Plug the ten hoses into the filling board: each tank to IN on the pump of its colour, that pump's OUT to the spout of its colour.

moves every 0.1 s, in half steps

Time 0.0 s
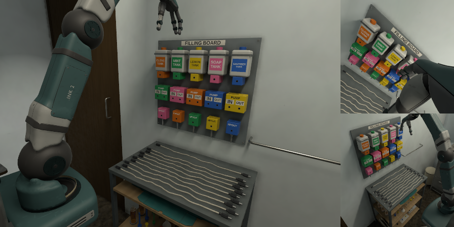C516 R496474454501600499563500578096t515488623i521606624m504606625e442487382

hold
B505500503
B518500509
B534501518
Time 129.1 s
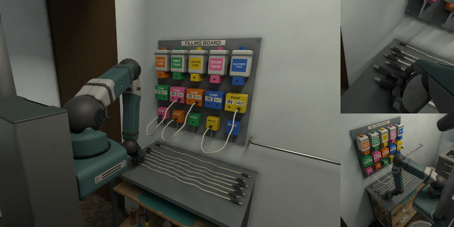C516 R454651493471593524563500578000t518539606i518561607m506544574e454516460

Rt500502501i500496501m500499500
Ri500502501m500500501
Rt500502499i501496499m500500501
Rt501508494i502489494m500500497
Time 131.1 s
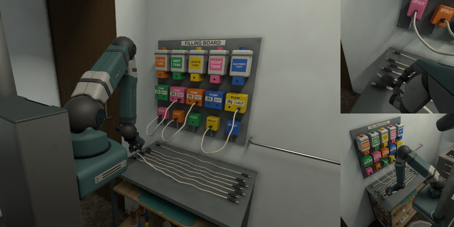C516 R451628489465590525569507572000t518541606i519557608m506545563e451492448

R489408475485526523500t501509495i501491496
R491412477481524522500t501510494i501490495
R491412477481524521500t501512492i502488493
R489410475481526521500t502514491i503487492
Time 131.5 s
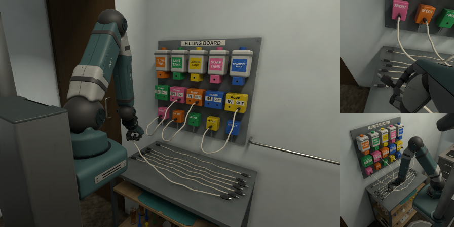C516 R449609483455586522578526557000t518541606i518557608m506545563e446473428

R487406475483526521500t502515490i503486491
R486398472488528520500
R487394475492530519500
R488392481496532518500
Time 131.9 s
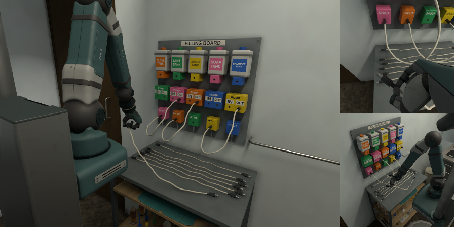C516 R446588478448581525583542537000t518542606i519557608m506545563e441461403

R489394494501532516500
R490394508506532518500
R492398517511532517500
R493404521517528514500
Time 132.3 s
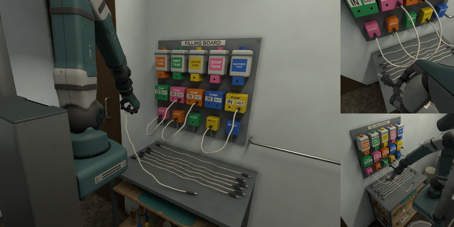C516 R444566479446573541584551519000t518542606i519557608m506545563e437459381

R495412523521526515500
R498416528521526515500
R506426540517528516500
R518442557511528517500
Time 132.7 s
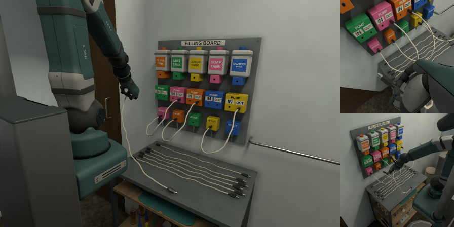C516 R444550484449562559582556512000t518542606i519557608m506545563e435459371

R531464576501530516500
R542486591492528517500
R551506595489526514500
R556518592487524512500
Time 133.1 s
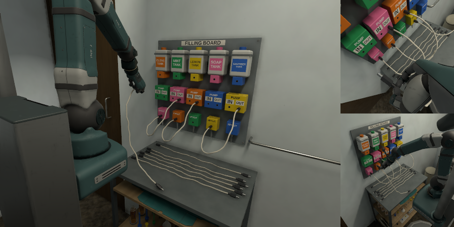C516 R453544503456558569574566492000t518542606i519557607m506545563e438459388

R561528585485522511500
R565536577484520509500
R571548570482518508500
R572556563480514506500
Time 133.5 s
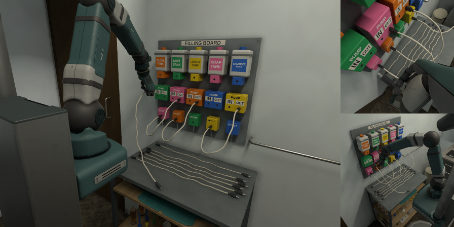C516 R466552520462563567567569474000t518542606i519557607m506545563e444464411

R571556552480512506500
R561548542485510505500
R541534527489506504500
R520516511
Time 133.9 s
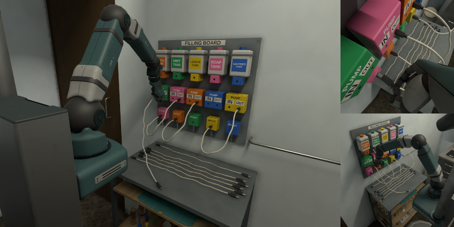C516 R478562529463570562562568461000t518542606i519557607m506545563e451473427

R506502501t501511493i502489494
Rt500507496i501493497m500501499
hold
hold
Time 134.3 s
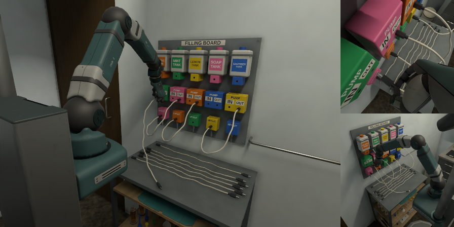C516 R479562529463570561562567460000t518541606i518557608m506545562e452474428

Rt501507496
hold
hold
hold
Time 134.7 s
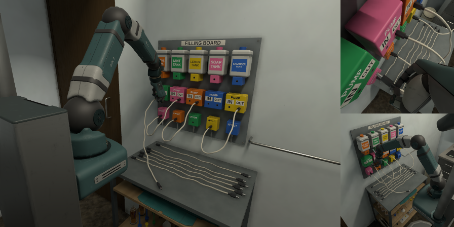C516 R479562529463570562562567460000t518541607i518557608m506546562e452474428

hold
hold
Rm500499501
R502500500
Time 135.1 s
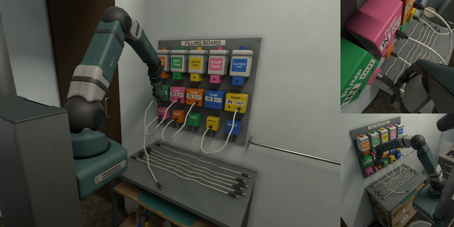C516 R479562529463570562562567460000t518541607i518557608m506545562e452474428

R507502508
R510504512
R510502512500500500500
R507502508
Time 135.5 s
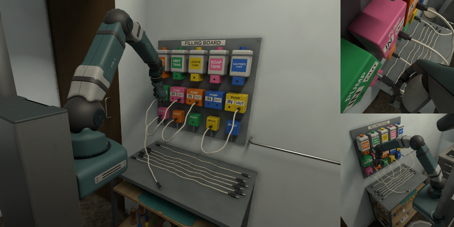C516 R480563531464570561562567460000t518541607i518557608m506545563e453475430

R507500508
R506498510
R505500507
hold
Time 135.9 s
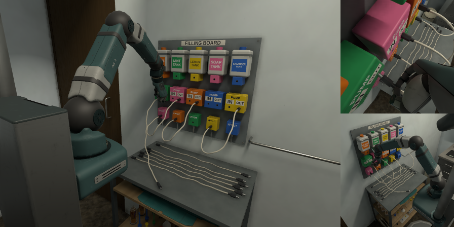C516 R481563533464570561562567460000t518541607i518557608m506545563e453476431

Rt501508495i502492495
Rt501507496i502493496
R502500502
R502498502502502500500t501510494i501490494
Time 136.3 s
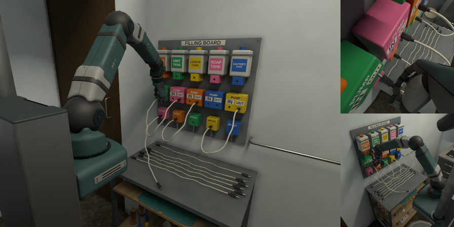C516 R481563533464570562562567460000t518541607i519557608m506545563e453476431

R508496500508506500500t501511493i501489493
R515494497513510499500t501513492i502488493
R519494508511510498500t502514491i503486492
R520496523t502515490i503485491
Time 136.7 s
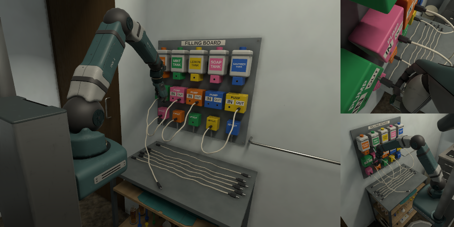C516 R483562533468566568561569461000t518541606i519557608m506545563e453475429

R520500531
R518500530
R520498531
R518500529
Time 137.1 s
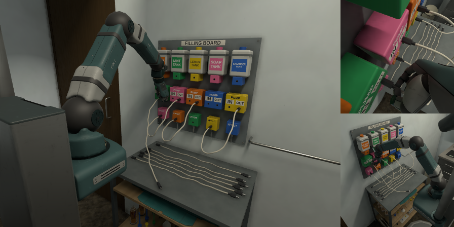C516 R485562535468566568561569461000t517542606i519557608m506545563e454477432

R514498528
R511498527
R511498525
R511496523
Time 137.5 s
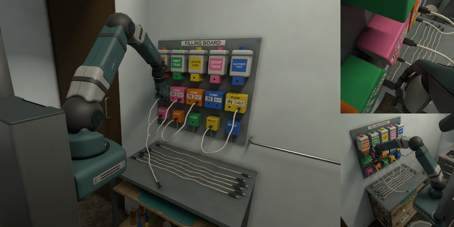C516 R485562536468566568560569460000t512542605i519558608m506545563e455478433

R507498514502500498500
R503500503
R500500498
R497500493500498500500
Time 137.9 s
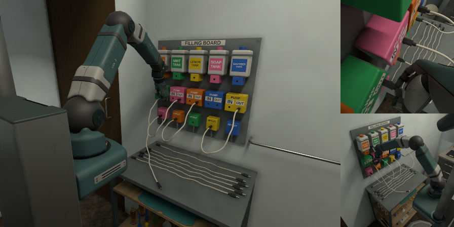C516 R485562536469565569560570461000t513541606i519557609m506545563e454476431

hold
hold
hold
hold
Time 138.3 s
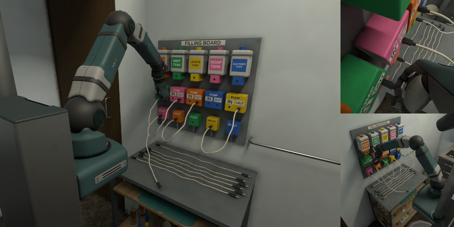C516 R485562535468566569560570461000t514541606i519557608m506545563e454476430

hold
Rt505509494i501490493m500500502
Rt504497498i500501497m500499507
Rt503488500i499508499m500499507
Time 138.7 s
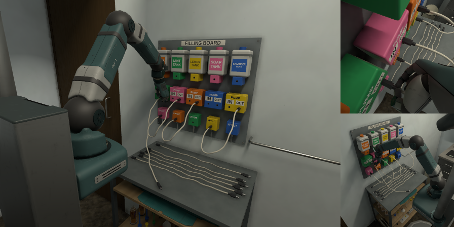C516 R485562535468566568561570461000t515540606i518557607m506544566e454476430

Rt503486502i499510500
Ri499508501m500500502
Rt500496501i499503501m500500504
Rt500500499m500500504
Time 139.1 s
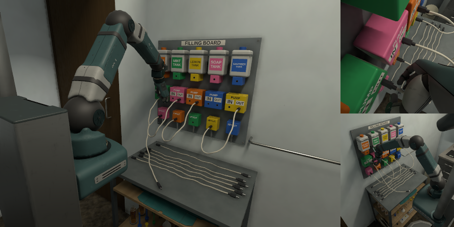C516 R485562535468566569561570461013t517527607i517567608m506543572e454476430

R499498496i500499500
R500488480
R500472461
R486452442500496498500
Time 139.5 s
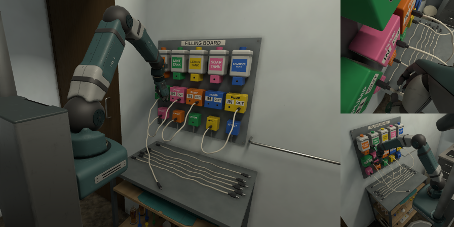C516 R485558530469566569561569461012t518528606i517566608m506543574e453473427

R468436432499488496500
R453428433497482495500
R447428433497476493500
R448436427498470491500
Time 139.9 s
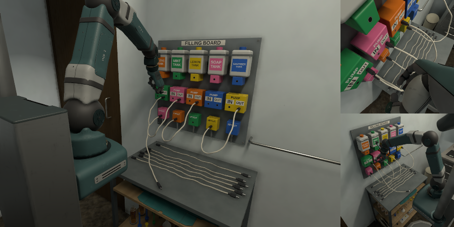C516 R476545517463567565567567468012t517528606i517566608m506543574e446464410

R456444419496466489500
R470460414495466487500
R482478412495464487500
R490488412495464485500
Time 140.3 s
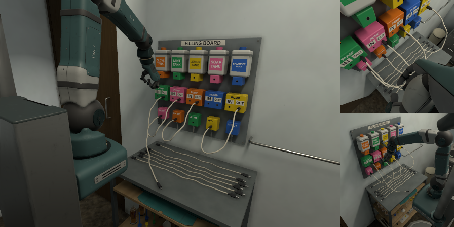C516 R469537497455573551580559487012t517528606i517566608m506543574e440459392

R495492411493464484500
R497492409491464486500
R499494410489464485500
R500500414486464489500
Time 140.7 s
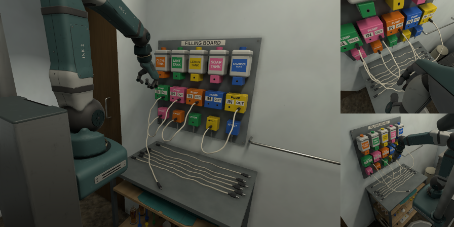C516 R468536477452580535587550506012t517528606i517566608m506543574e434459376

R506510417484466488500
R516534428486466489500
R525560440491466486500
R535582452496468483500
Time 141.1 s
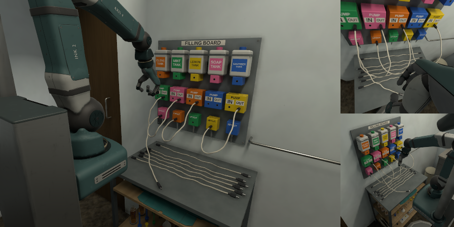C516 R471545462453587516587543524012t517528606i517566608m506543574e430460370

R541594462500470482500
R544600465500470480500
R544600467498470479500
R544600467493472484500
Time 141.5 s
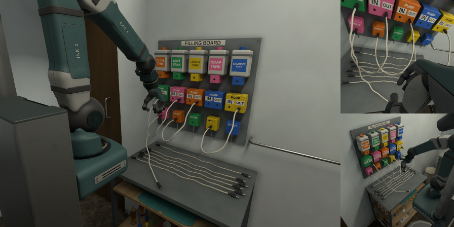C516 R479566455463593506585531542012t517528606i517566608m506543574e432459376

R546600467486472487500
R546600469484470490500
R544602468486470491500
R537604471488472491500
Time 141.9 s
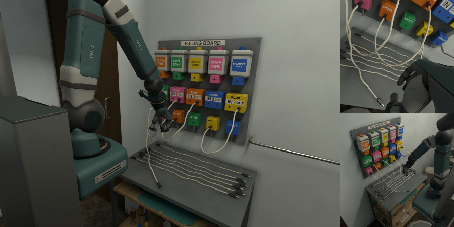C516 R488587448470595489577531556012t517528606i517566608m506543574e445460391

R528608475492474490500
R518610481496478491500
R511610486498480489500
R502612490500482490500
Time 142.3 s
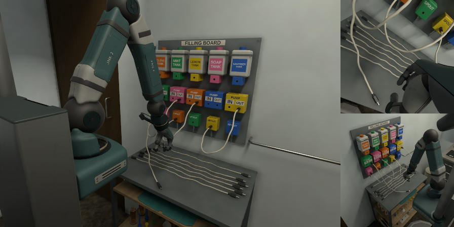C516 R491607445477596481570529566012t517528606i517566608m506543574e462467408

R497612493502484490500
R497612495505486487500
R495608495510486484500
R495594495512488480500
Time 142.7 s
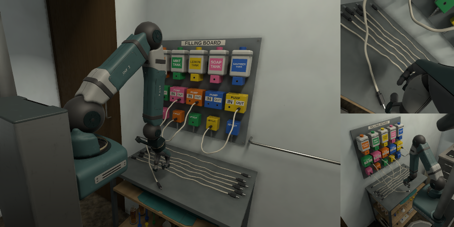C516 R491633444490598483563520575012t517528606i517566608m506543574e479485426

R495576497514490481500
R496544499509494488500
R498516500
R500500500502500498500
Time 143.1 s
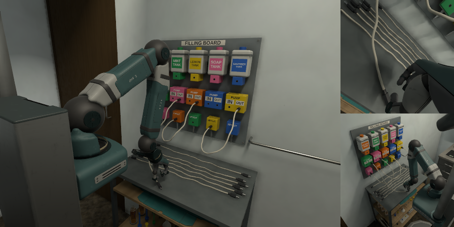C516 R491641444497599488562511578012t517528606i517566608m506543574e486498434

hold
hold
R492524507500496500500
R485548511500494500500
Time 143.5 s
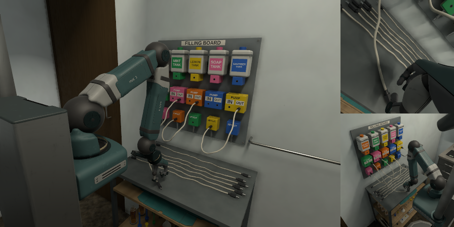C516 R490644444498599488560511579012t517528606i517566608m506543574e486500435

R483550513500492500500
R487536512500494500500
R492518507
hold
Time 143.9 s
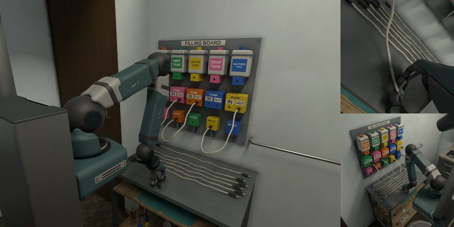C516 R488651446498599488558511581012t517528606i517566608m506543574e487509441

hold
hold
Rt500504500i500495500
hold
Rt500504500i501495500
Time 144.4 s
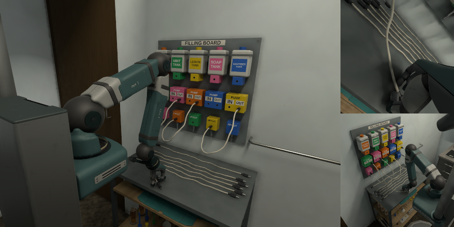C516 R488651446498599488558511581008t518530606i518563608m506543574e487509441

Ri501495500
Rt500502500i501495500
Rt500502500i500495500
Rt500503500i500495500
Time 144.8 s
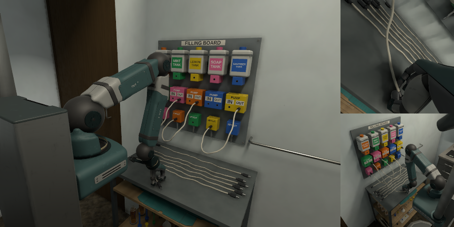C516 R488651446498599488558511581002t517533606i519557608m506543574e487509441

Rt500498500i500495500
Ri501495500
Ri501495499
Ri501495499
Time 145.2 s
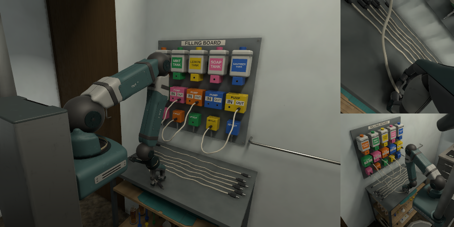C516 R488651446498599488558511581002t517531607i519551608m506543574e487509441

Rt500503499i500497498
Rt501509496i501494495m500500497
Ri502493495
R500496500t501507497m500500497
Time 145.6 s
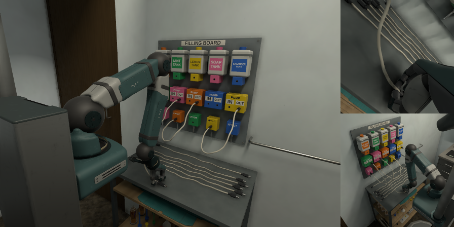C516 R488650446498599488558511581000t518534606i519551607m507544572e487509441

R500488500m500500497
R498478498t501507497m500500497
R497468495m500500497
R497454495498500502500m500500497
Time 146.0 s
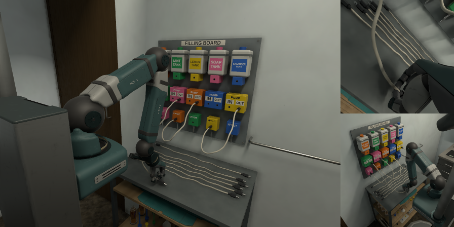C516 R487645446498599488558511581000t517535606i519551608m507544568e486504439

R495442495492500507500m500500497
R497448495492500507500m500500497
R499472496m500500497
hold
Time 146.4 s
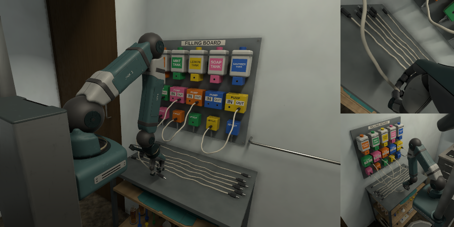C516 R487637444495599484558515580000t517535606i519551608m507544564e481493433

Rm500501498
hold
hold
hold
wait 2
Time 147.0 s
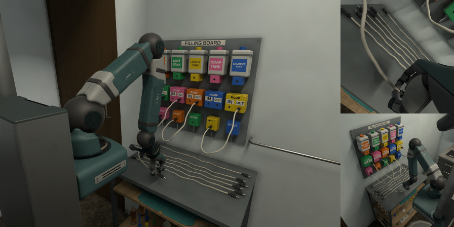C516 R487637445495599484558516580000t517535606i519551608m507545563e481493433

R501476504492488500500
R504454509484474499500
R504440511480466496500t501508496i502491495
R502440511483464494500t501507497i502492496
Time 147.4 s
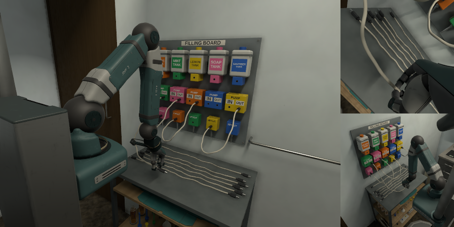C516 R488629446499597475545522586000t517535606i519551608m507545563e475484428

R504440511485464493500
R502440511487464493500i502492495
R502438511488464491500
R502438509490464492500
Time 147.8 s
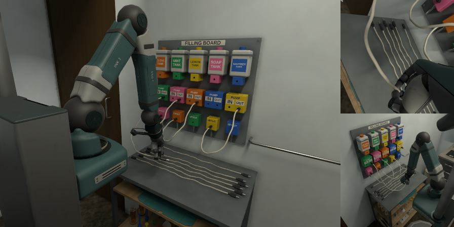C516 R489616447512594468523529593000t517535606i519551608m507545563e465473419

R504440509490464490500
R504438509490462490500
R506436511492464490500
R506432511492464488500
